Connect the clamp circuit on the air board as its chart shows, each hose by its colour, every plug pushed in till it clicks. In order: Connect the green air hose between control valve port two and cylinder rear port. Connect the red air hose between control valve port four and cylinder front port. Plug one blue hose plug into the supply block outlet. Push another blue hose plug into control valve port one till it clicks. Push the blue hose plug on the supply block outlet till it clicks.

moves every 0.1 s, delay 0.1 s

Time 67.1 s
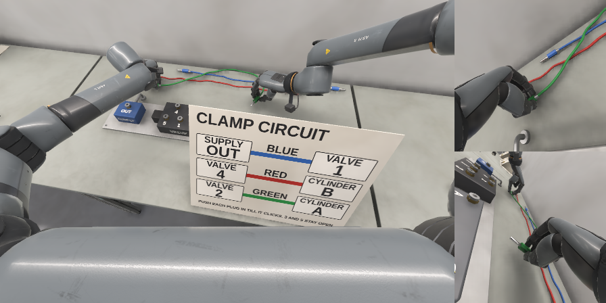C562 R534623374479594526424467557007t515535624i525560625m506557624r487541557e594522300 L431630394496600503504503400009t517464622i525438624m506438624r486457557e398573284 E500562

R546501496501477501500
R546503495499478498500
R545507494497479497500
R543510492495481496500
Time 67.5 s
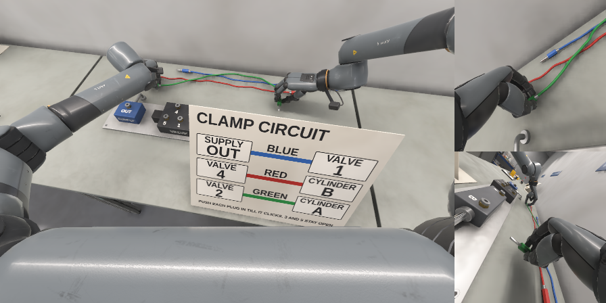C562 R554624371471594520410466527007t515535624i525560625m506556624r487542557e595523299 L431630394496600503504503400009t517464622i525438624m506438624r486457557e399573284 E500562

R538511491495485496500
R533512491495488496500
R525509492496491498500
R516505495498493500500t505530487r500501500
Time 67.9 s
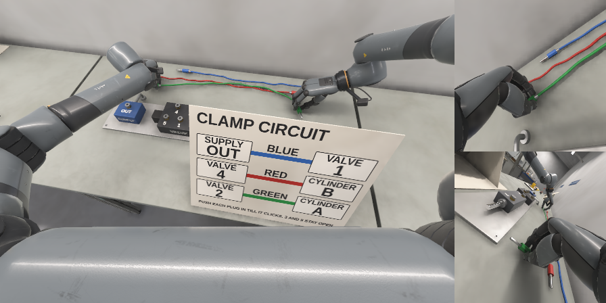C562 R570629367473596507404472508007t515535623i525560625m506557624r487542557e594531302 L431630394496600503504503400009t517464622i525438624m506438624r486457557e399573284 E500562

R508502498t504521492i499488496m500493496r500500502
R502501499500499499500t503503498i500500499m500504499r500498506
Rt502491500i501508500m500511500r500499507
R499500500500500500500t502489500i501509499m500511500r500499506
